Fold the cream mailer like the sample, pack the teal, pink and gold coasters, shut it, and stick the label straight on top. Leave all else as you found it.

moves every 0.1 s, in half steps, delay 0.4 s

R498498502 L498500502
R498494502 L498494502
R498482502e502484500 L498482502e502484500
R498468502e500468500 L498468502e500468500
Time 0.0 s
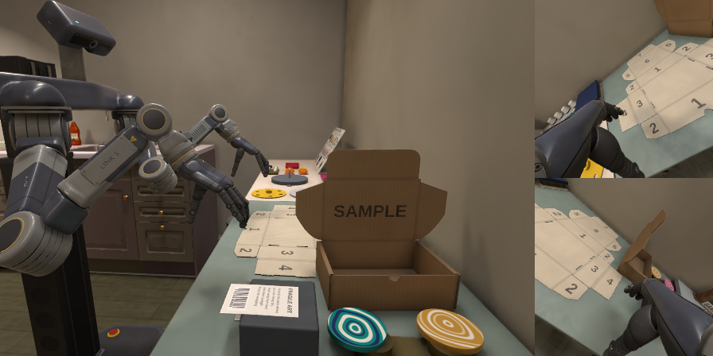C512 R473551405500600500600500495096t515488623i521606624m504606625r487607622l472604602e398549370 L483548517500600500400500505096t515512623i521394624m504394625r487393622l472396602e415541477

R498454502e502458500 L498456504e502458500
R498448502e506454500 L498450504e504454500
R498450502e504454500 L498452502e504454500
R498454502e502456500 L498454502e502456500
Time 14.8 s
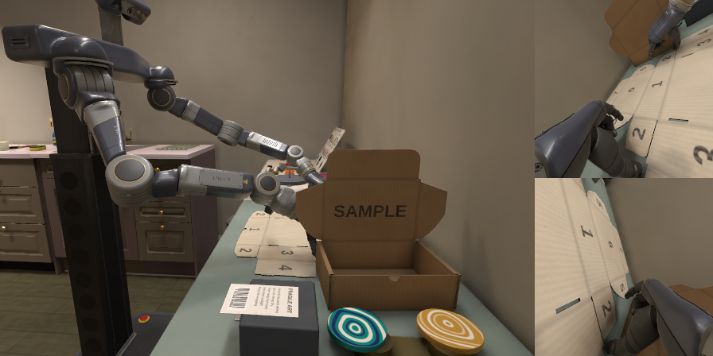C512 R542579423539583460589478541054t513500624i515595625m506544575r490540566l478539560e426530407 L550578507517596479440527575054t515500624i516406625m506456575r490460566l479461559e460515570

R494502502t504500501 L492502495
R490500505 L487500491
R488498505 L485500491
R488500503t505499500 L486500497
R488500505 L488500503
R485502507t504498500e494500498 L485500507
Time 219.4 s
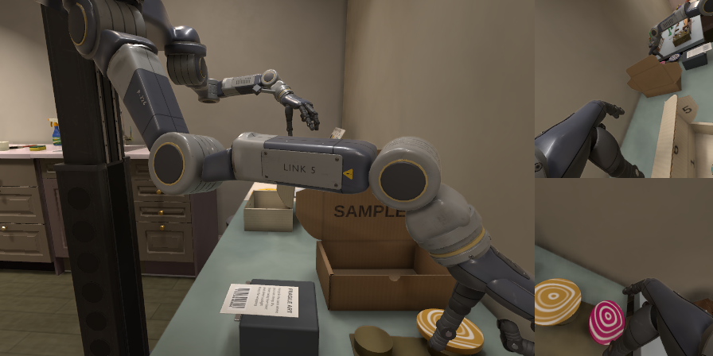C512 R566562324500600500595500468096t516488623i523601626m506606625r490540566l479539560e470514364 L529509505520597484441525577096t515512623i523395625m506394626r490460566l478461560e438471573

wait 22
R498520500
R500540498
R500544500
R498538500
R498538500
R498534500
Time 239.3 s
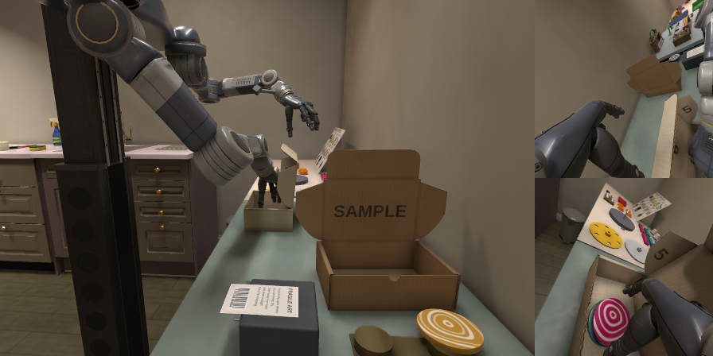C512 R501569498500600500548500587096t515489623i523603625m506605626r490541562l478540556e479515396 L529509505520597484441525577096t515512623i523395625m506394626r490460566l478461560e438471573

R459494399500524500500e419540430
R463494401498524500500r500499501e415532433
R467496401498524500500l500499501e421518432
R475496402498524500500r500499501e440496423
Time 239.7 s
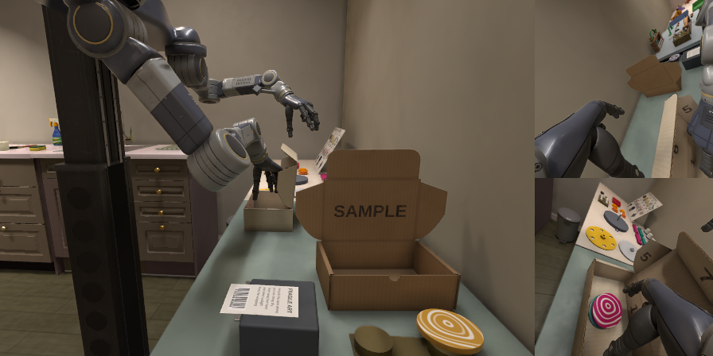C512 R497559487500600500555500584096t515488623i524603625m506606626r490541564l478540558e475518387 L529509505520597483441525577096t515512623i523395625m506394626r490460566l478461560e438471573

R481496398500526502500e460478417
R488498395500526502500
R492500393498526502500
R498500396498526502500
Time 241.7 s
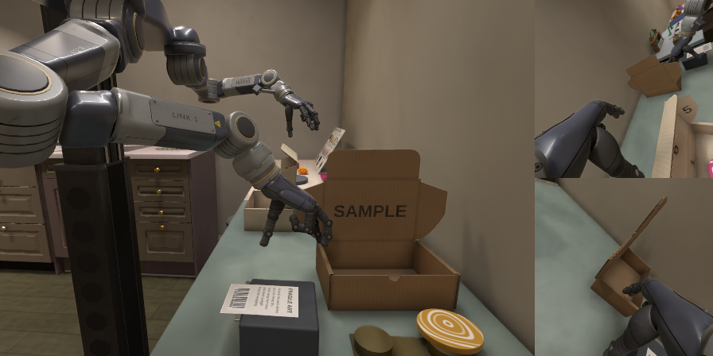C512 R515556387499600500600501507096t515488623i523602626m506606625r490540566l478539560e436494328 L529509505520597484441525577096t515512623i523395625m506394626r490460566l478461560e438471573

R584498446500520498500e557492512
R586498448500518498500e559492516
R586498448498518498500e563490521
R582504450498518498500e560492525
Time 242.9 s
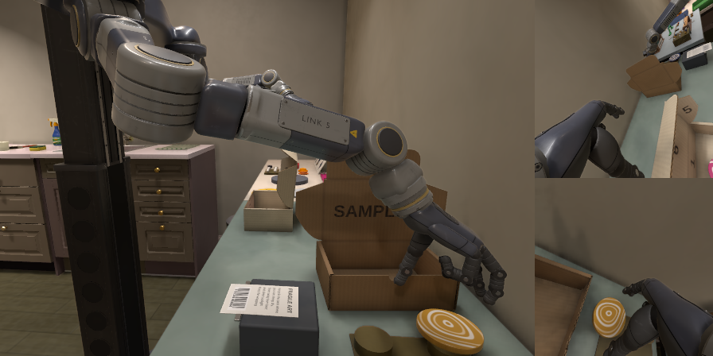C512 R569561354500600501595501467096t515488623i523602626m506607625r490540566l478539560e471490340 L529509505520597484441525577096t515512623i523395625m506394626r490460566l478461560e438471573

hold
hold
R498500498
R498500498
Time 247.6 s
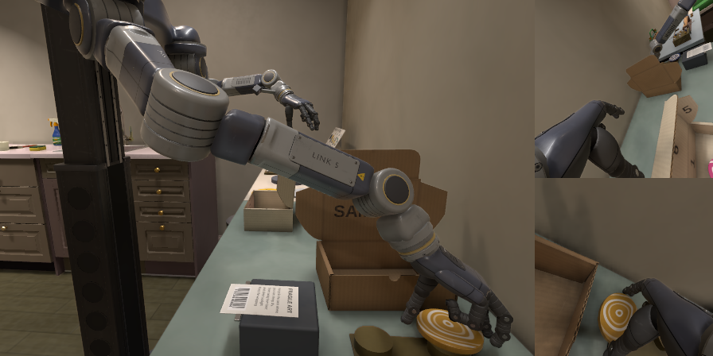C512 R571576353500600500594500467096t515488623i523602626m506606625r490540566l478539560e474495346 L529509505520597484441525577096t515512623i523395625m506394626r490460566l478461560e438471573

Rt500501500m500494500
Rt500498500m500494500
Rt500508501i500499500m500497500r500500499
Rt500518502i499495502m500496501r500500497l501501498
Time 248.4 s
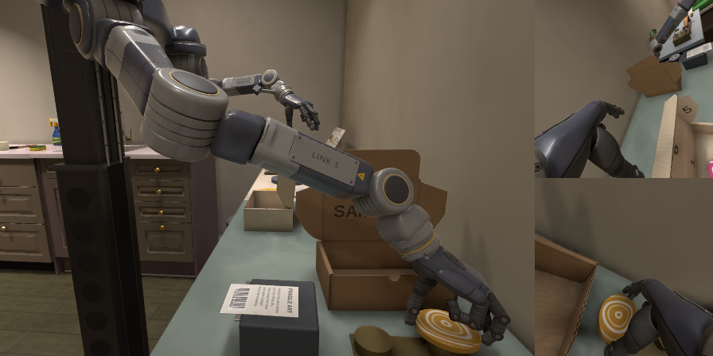C512 R571576353500600500594500467088t515496624i524601626m506595625r490540566l478539559e474495346 L529509505520597484441525577096t515512623i523395625m506394626r490460566l478461560e438471573

R496492500r500500497l500500498
R498482500t499518501m500489500l500500498
R498470500
R498462500i500499501r500501497l500501498
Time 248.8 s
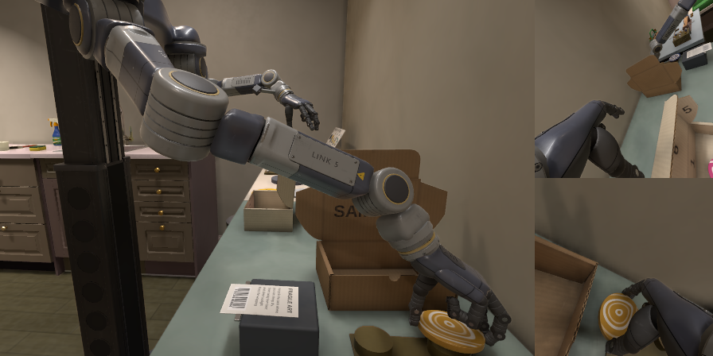C512 R571576353500600500594500467083t515499625i523598627m506597625r490540562l479540556e474495346 L529509505520597484441525577096t515512623i523395625m506394626r490460566l478461560e438471573

R498452500
R498448500
R498466500t500517501i500497501r500501499l500501498
R498488500
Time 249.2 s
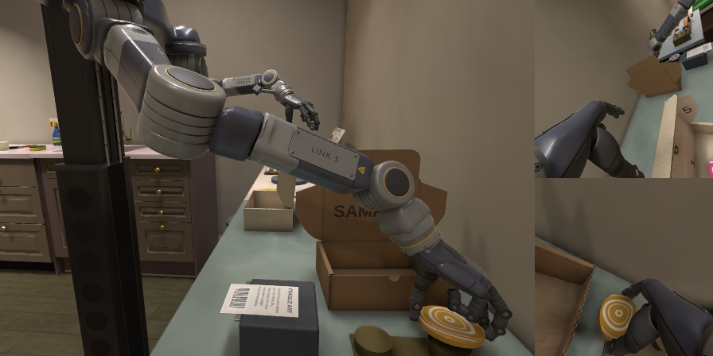C512 R571572353500600500594500467083t515498625i523597627m506596625r490540559l479540554e473493344 L529509505520597484441525577096t515512623i523395625m506394626r490460566l478461560e438471573

hold
Rr500501499
hold
hold
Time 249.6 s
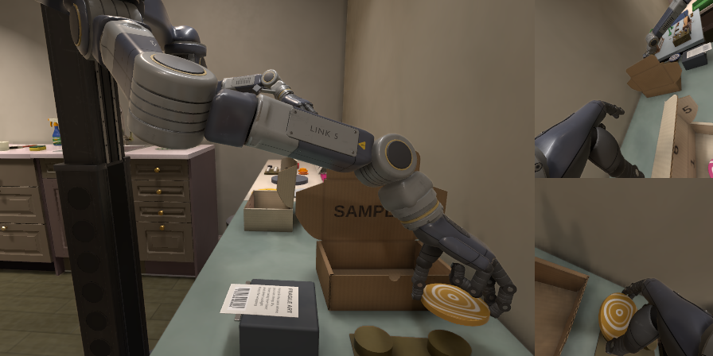C512 R571564353500600500594500467083t515499625i523598626m506597625r490541557l478541552e472491342 L529509505520597484441525577096t515512623i523395625m506394626r490460566l478461560e438471573

R496498500
hold
hold
hold
hold
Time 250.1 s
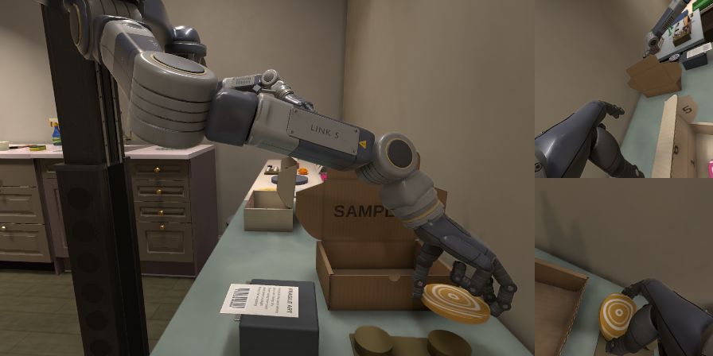C512 R571564353500600500594500467083t515499625i524598627m506597626r490542556l478542551e472491342 L529509505520597484441525577096t515512623i523395625m506394626r490460566l478461560e438471573

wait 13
Ri499496501m501488500r500501500
hold
hold
hold
R475476512500498500500e483488481
R448456524500494500500e463484463
R429460533500490500500e449492460
R421476540500484500500e444502468
R416490548500482500500e442506474
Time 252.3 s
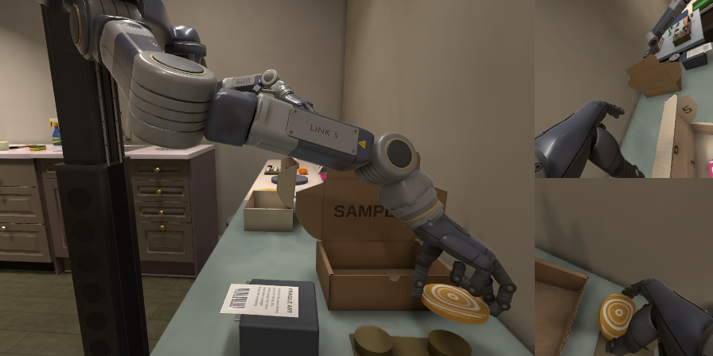C512 R571564353500600500594500467083t515499625i523598627m506597626r490543556l478542551e472491342 L529509505520597484441525577096t515512623i523395625m506394626r490460566l478461560e438471573

R412498552500482502500e441508478
R410500553502482502500e441510482
R410500553502482502500e443510486
R412500554500480500500e447508490
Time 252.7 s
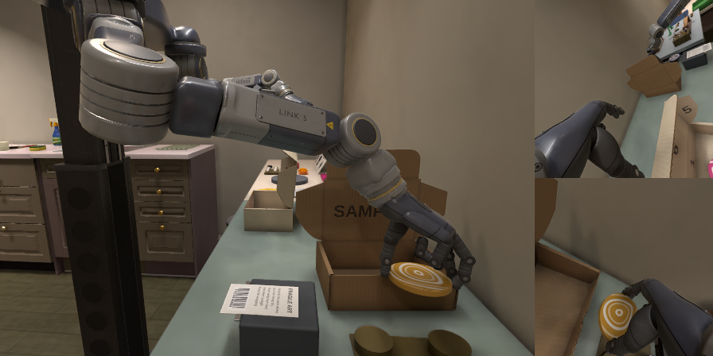C512 R558557360500600500597499474083t515499625i523598627m506597626r490543556l478542551e461489334 L529509505520597484441525577096t515512623i523395625m506394626r490460566l478461560e438471573

R414500556500480500500e450508492
R415500558500480502500e454508495
R415500560502480502500e460506497
R417500562502480500500e464504499
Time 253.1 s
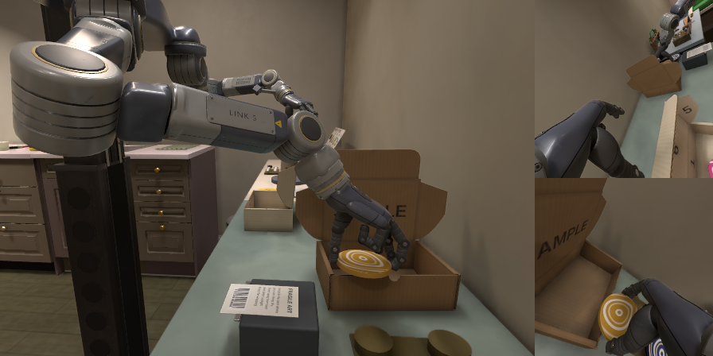C512 R539556371500600500599500487083t515499625i523598627m506597626r490543556l478542551e448492329 L529509505520597484441525577096t515512623i523395625m506394626r490460566l478461560e438471573

R419500564500480500500
R421500564500480502500
R425500567500478502500
R432500573500478500500
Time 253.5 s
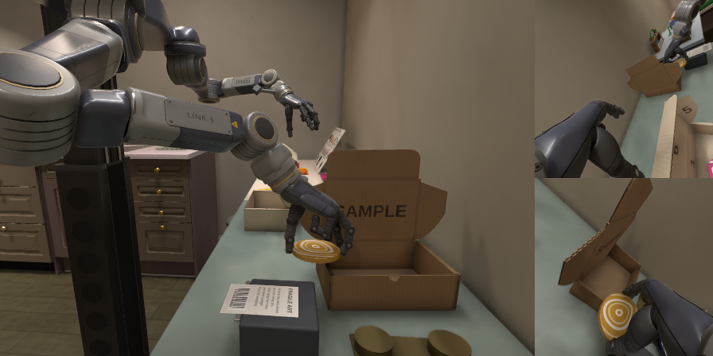C512 R518556385500600500600500504083t515499625i523598627m506597626r490543556l478542551e435494328 L529509505520597484441525577096t515512623i523395625m506394626r490460566l478461560e438471573

R442500580500476500500
R450500584500476502500
R457500589500474502500
R463500594502474500500
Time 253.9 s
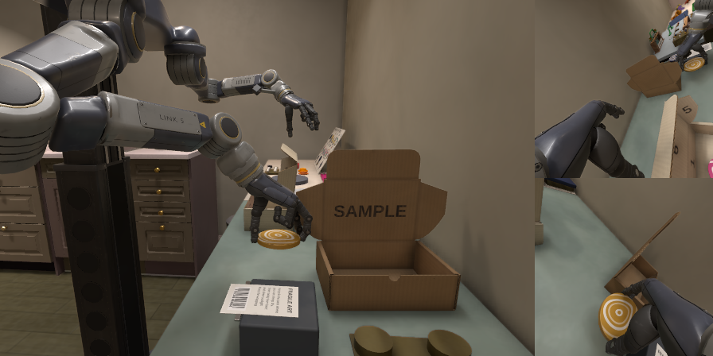C512 R503556397500600500598500518083t515499625i523598627m506597626r490543556l478542551e431496329 L529509505520597484441525577096t515512623i523395625m506394626r490460566l478461560e438471573

R469500596502474500500
R477500597500474500500
R483500597500474500500
R491502600500476500500
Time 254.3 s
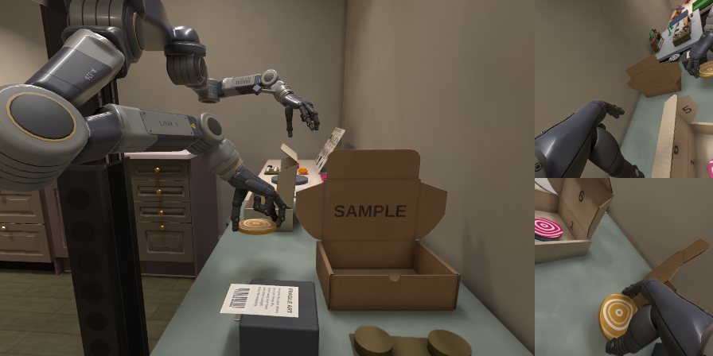C512 R492557418500600499592500538083t515499625i523598627m506597626r490543556l478542551e438505336 L529509505520597484441525577096t515512623i523395625m506394626r490460566l478461560e438471573

R499502600502476500500
R503500600502474500500
R507500599500474498500
R513502595500476498500e526528588
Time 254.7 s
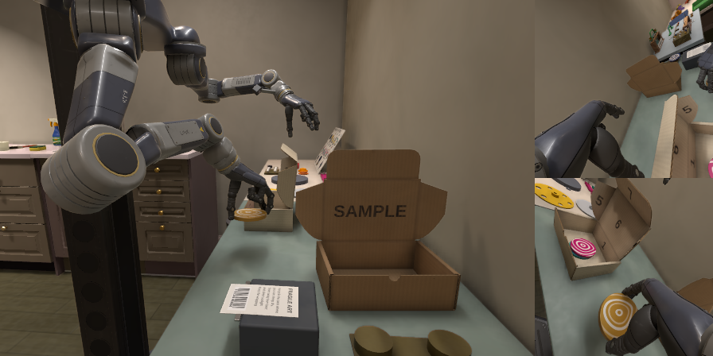C512 R487557437500600500584500553083t515499625i523598627m506597626r490543556l478542551e447514346 L529509505520597484441525577096t515512623i523395625m506394626r490460566l478461560e438471573

R521504590502476498500e547508576
R529504590502476498500e571488565
R535502593502476498500e587470565
R535506591504476498500e584462562
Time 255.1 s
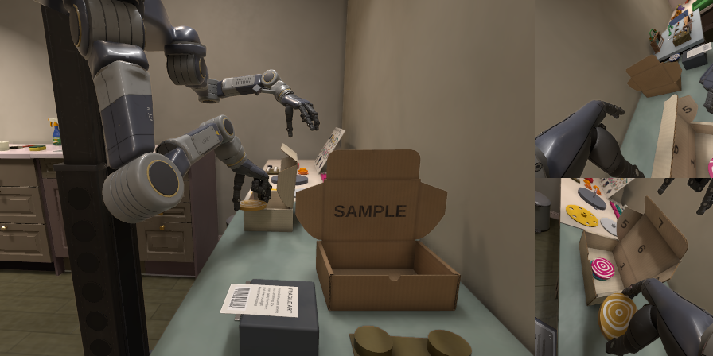C512 R488557459500600499573501569083t515499625i523598627m506597626r490543556l478542551e452524366 L529509505520597484441525577096t515512623i523395625m506394626r490460566l478461560e438471573

R536514585504478498500
R535532573504484498500
R530546560
R520546534502498498500
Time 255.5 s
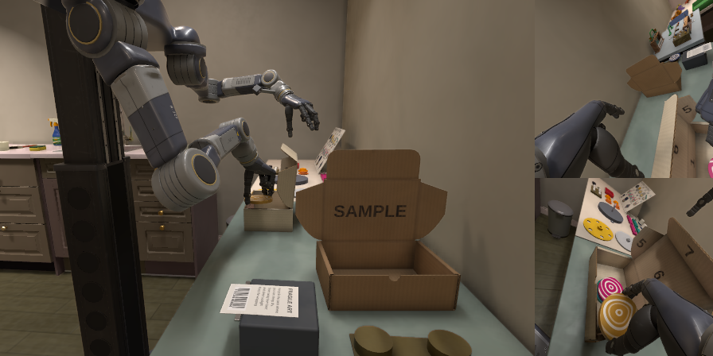C512 R494559482499600499557501582083t515499625i523598627m506597626r490543556l478542551e471521386 L529509505520597484441525577096t515512623i523395625m506394626r490460566l478461560e438471573

R511540511
R506538498
R502536496
R500522498
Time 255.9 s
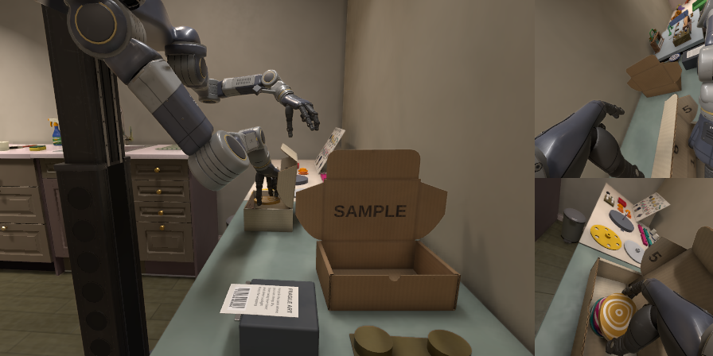C512 R499567496499600499549501587083t515499625i523598627m506597626r490543556l478542551e477517395 L529509505520597484441525577096t515512623i523395625m506394626r490460566l478461560e438471573

hold
hold
hold
hold
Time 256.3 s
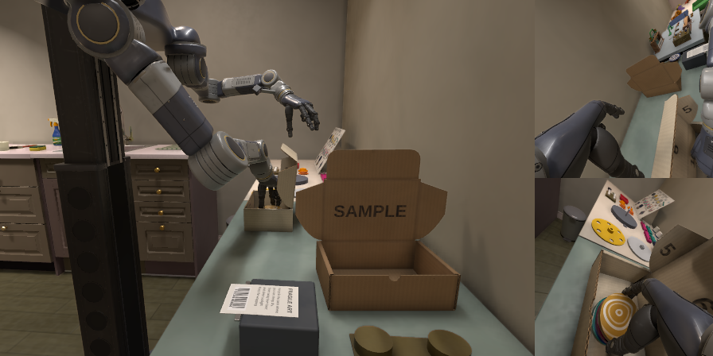C512 R501576497500600500548501587083t515499625i523598627m506597626r490543556l478542551e475518397 L529509505520597484441525577096t515512623i523395625m506394626r490460566l478461560e438471573

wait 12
Rt501513501m500490500
R498498498t500505500i500499500m500496500
R498496498t500499500i500501500m500501500
R498494498t500498500i500502499m500502500
R498494498t500498500m500504500
R498492500t500497500m500505500
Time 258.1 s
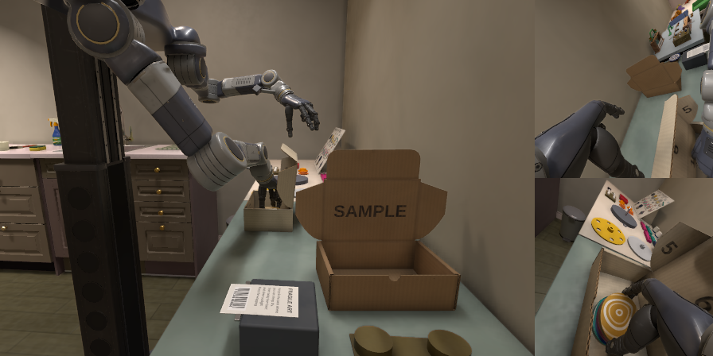C512 R501576498500600500549500587084t515499625i523598627m506597626r490543556l478542551e475518397 L529509505520597484441525577096t515512623i523395625m506394626r490460566l478461560e438471573

R498486500t500492499i500506499m500507500r500500503l500500502
R498476498i500508498r500500504l500499504
R498456498i501508498r500499504e516488497
R498440498r500497506l501498505e520484495
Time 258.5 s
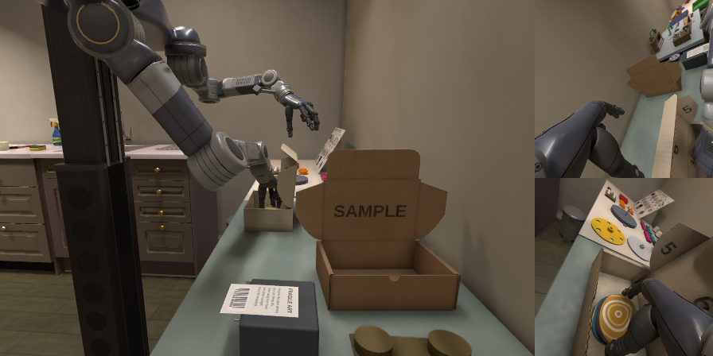C512 R501575497500600500549500587089t515495624i523596627m506601626r490543556l478542551e475518397 L529509505520597484441525577096t515512623i523395625m506394626r490460566l478461560e438471573

R493438491e515488493
R486446479t500508502i500496501m500496500r500499505l501499504e505496482
R472466450500496500500t500509501i500490500m500488499e485510457
R460484423500494500500t500512501i500490500m500489500e463524431
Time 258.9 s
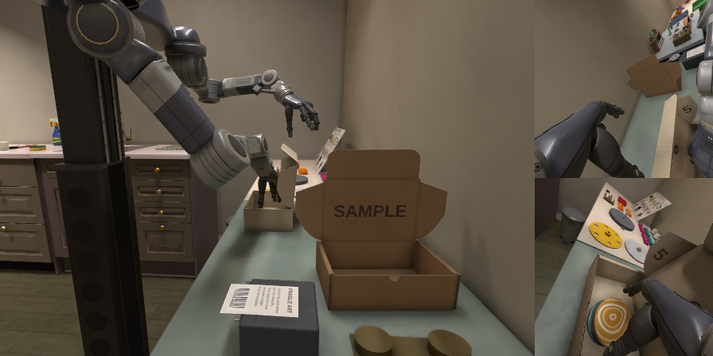C512 R501567497500600500549500587096t515488623i524604625m506606626r490542561l478540555e478516396 L529509505520597483441525577096t515512623i523395625m506394626r490460566l478461560e438471573

R457488409502496498500t500511500i500493499m500488500
R459488407504502498500t500511500i500492499m500488500
R465484409504510496500t500511500i500490500m500488500e428518420
R466480411506516494500t500505500i500497500m500498500e455490408
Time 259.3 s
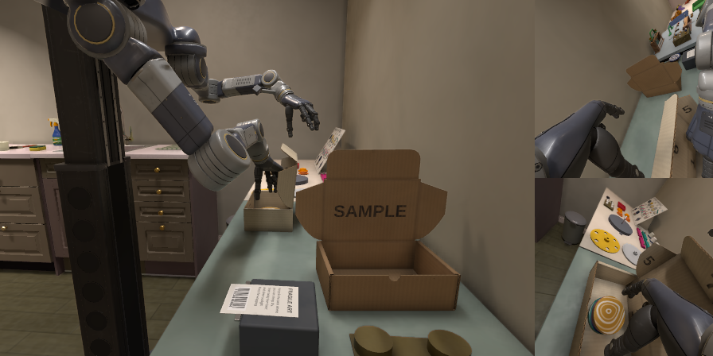C512 R497559490500600500547500588086t515496625i524596627m506598625r490541566l479539559e477517391 L529509505520597483441525577096t515512623i523395625m506394626r490460566l478461560e438471573

R469482409508518495500t500504500i500496500m500496500e466472397
R469484409508516497500t500504500r500500499e468460397
R479490438504510498500t500501500i500498500m500498500r500499500e479468434
R490496475t500504500i500498500m500498500
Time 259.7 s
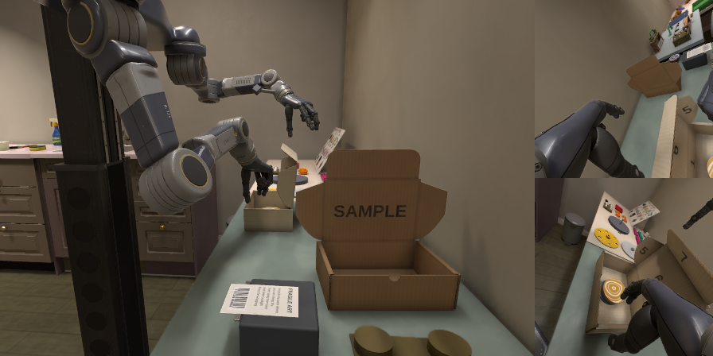C512 R489556471503600504551495586060t515509625i524585625m506584625r490541566l479539559e462523373 L529509505520597483441525577096t515512623i523395625m506394626r490460566l478461560e438471573

Rt500499500i500499500m501500500
hold
Rt500499500
hold
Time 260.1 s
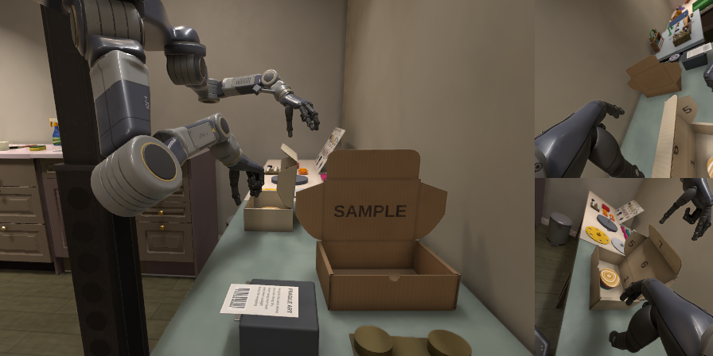C512 R484553456506599509559489580056t515512625i524583625m506582625r490540566l479539559e455516354 L529509505520597484441525577096t515512623i523395625m506394626r490460566l478461560e438471573

Rm499500500
hold
Rt500498500i499502500m499497499
Rt500492501i497509501m499483492
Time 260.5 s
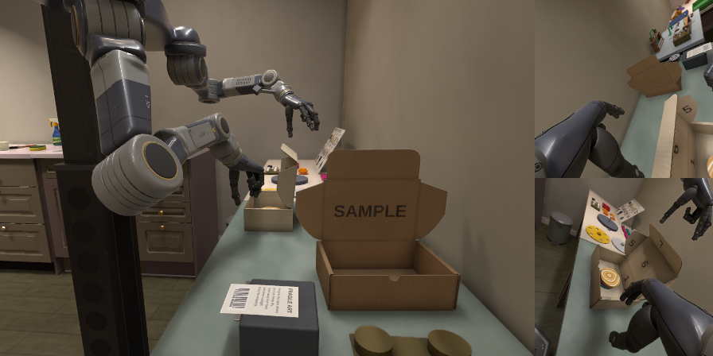C512 R485553456506599508559490580055t515512625i524582625m507582625r490540566l479539559e455516353 L529509505520597483441525577096t515512623i523395625m506394626r490460566l478461560e438471573

Rt500484500i495516500m499468475
Rt500480499i495516499m500467459
Rt500486499i494514498m501480460
Rt500491498i496509498m501493475
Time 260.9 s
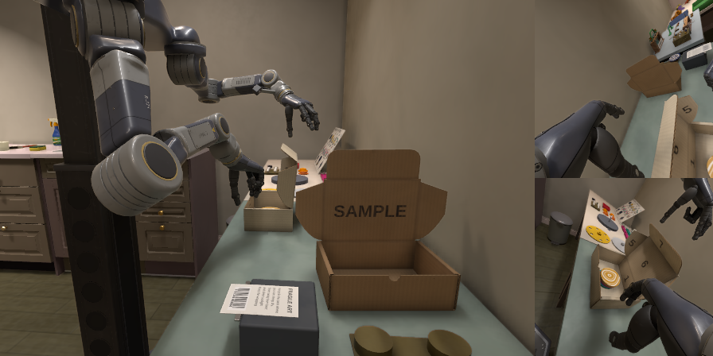C512 R484553456506599508559490580055t515511625i523583626m506580625r490540566l479539559e455516353 L529509505520597484441525577096t515512623i523395625m506394626r490460566l478461560e438471573

hold
Rm500500496
hold
Rm500500499
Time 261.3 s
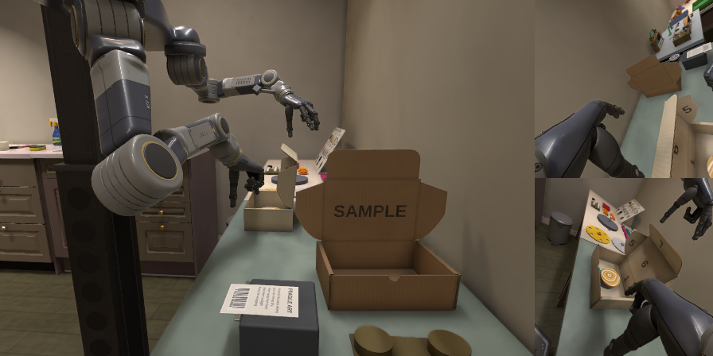C512 R484553456506599508559490580069t515490624i516605624m506544578r490540566l479539559e455516353 L529509505520597484441525577096t515512623i523395625m506394626r490460566l478461560e438471573

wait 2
R498500498
R498500496 B500501500
R500500494 B499502500
R501498492 B498503500
R501498492 B497503500
R501498490 B497504500
